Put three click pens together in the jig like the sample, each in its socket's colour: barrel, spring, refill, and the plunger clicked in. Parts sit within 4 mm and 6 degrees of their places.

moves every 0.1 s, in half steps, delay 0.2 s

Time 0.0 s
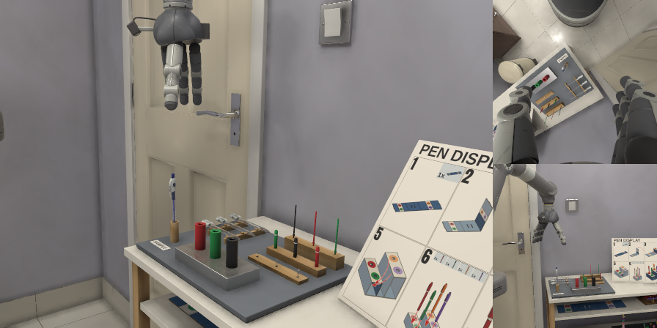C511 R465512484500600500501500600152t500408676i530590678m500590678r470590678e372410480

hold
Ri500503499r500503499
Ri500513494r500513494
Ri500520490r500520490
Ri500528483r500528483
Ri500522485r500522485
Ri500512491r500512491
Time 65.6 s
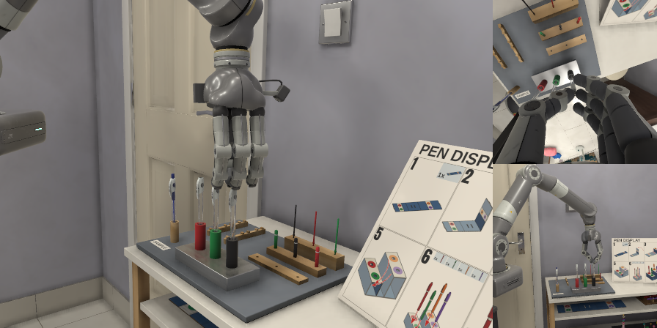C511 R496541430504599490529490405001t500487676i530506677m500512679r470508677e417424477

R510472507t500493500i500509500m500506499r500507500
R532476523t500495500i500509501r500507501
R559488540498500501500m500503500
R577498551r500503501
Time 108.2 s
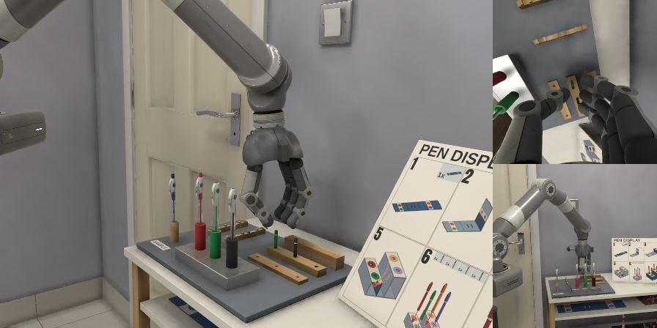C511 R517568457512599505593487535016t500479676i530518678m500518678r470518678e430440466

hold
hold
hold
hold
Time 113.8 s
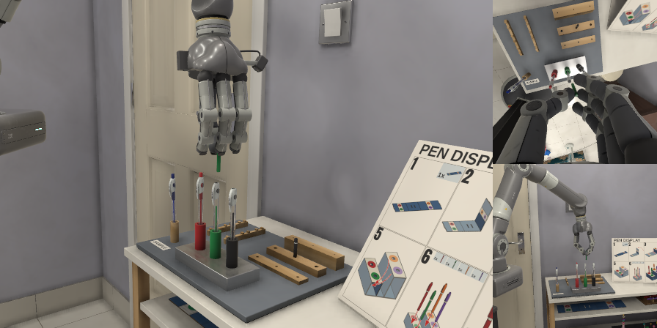C511 R488528438506599488540486409002t500488677i530506678m500514680r470506678e404414483

R497520508
R498520501
R499520498
R500524500
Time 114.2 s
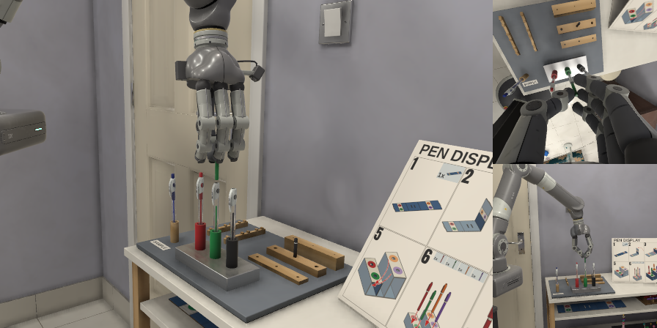C511 R487533440507598484540483410002t500488677i530506678m500514680r470506678e405415485

R498528501
R498532501
R500530500
R500518500
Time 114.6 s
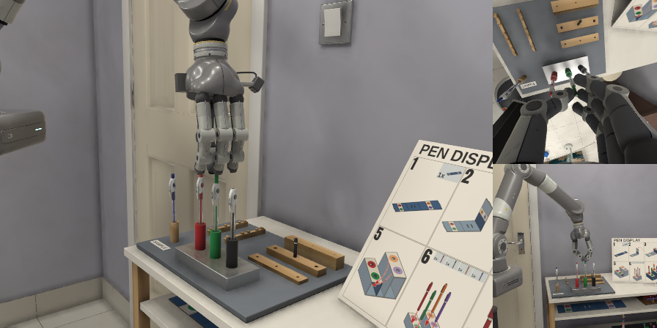C511 R487539440506599484540483410002t500488677i530506678m500514680r470506678e408417485

hold
hold
hold
hold
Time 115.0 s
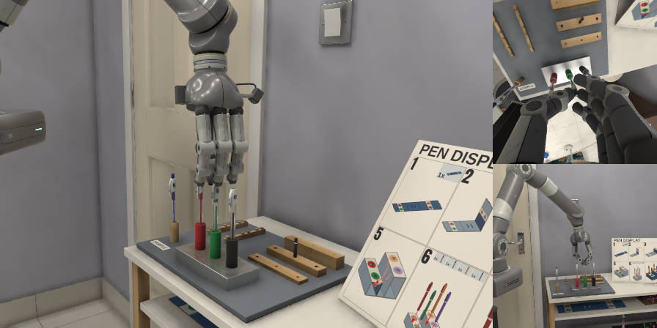C511 R487542440507599484540483410002t500488677i530506678m500514680r470506678e409417485

hold
Rt500502499m500496498
R500498500t500501500m500499500
Rt500499500i500501500m500501500r500501500
R500496500t500497500i500503500m500503500r500503500
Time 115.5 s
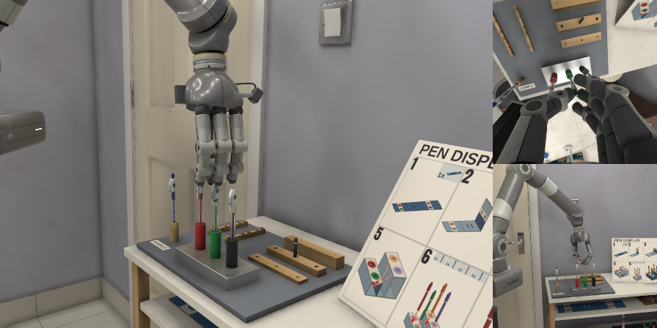C511 R487542440507599484540483410003t500487677i530506678m500514680r470506678e409417485

R499496498505498502500t500496500i500504500m500504500r500504500
R501494497513496505500t500495499i500507500m500505499r500507500
R502490495518496507500t500495499i500508500m500503499r500508500
R502486495521496508500m500500499
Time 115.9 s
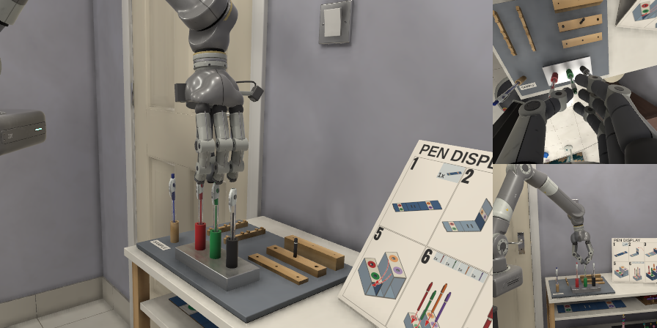C511 R487541440505599488541487410010t500484677i530510678m500518680r470510678e409417483

R504482494516498506500
R506484493508498503500r500502501
R505490496i500501500
Rm500499499
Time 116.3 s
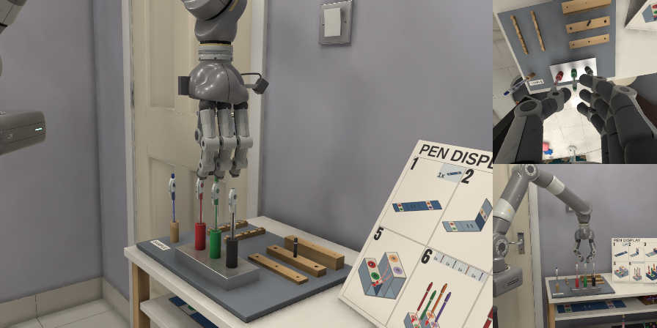C511 R488538439501600499544499410014t500481676i530516678m500518679r470516678e411419477

hold
hold
hold
R500502500t500503500i500498500m500498500r500497500
R500504500t500505500i500495500m500496500r500494500
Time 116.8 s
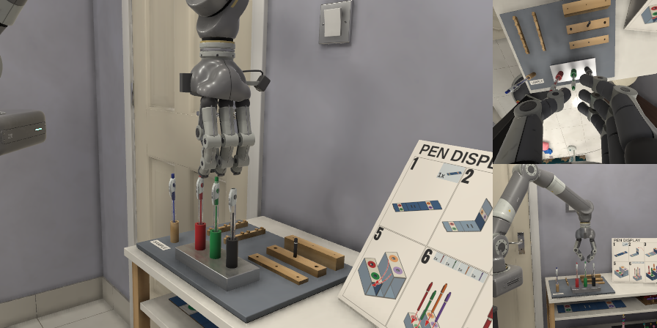C511 R488537439501600500544499410013t500480676i530517678m500517678r470517678e411419477

Rt500505500
R500504500t500505500i500495500m500496500r500494499
R499504503t500505500i500495500m500496500r500494499
R499504503t500505500i500495500m500496500r500495500
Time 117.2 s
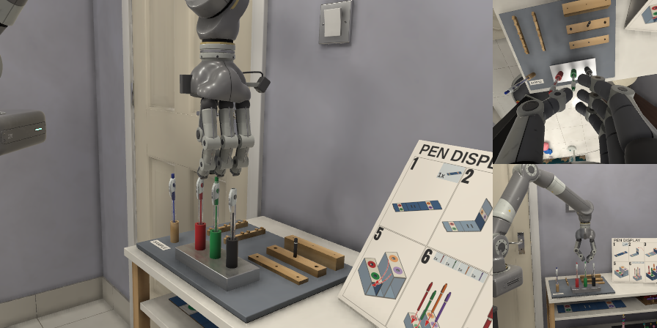C511 R488538439501600500544499410005t500485676i530512678m500513678r470511678e411419477

R500504500t500505500i500496500m500496500r500497500
R500506500m500496500
R500506500t500504498i500498499m500498499r500498499
R500508500t500505498i500498499m500497499r500498499
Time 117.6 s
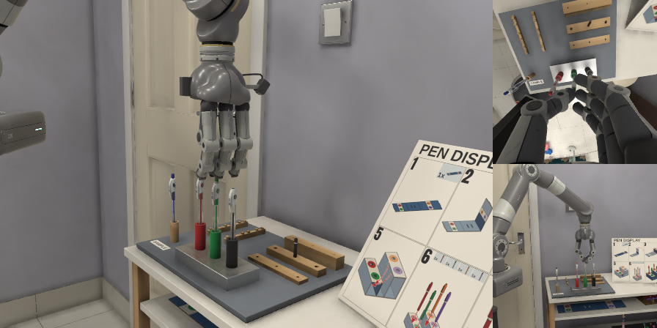C511 R488539439501600500544499410000t500490676i530507678m500510678r470507678e412419477

R498510501t500504498m500498499
R498510501t500504498i500498499m500497499r500498499
R499510503t500503499i500498500r500498500
R500512500
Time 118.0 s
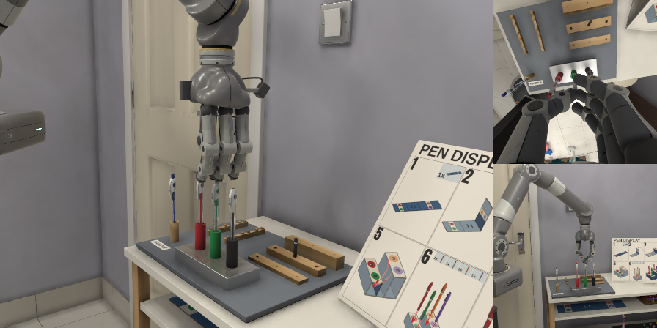C511 R488540439501600500544499410000t500492675i530506677m500509678r470505677e412420477

R500514500
R498512501
R498506501
R498498501
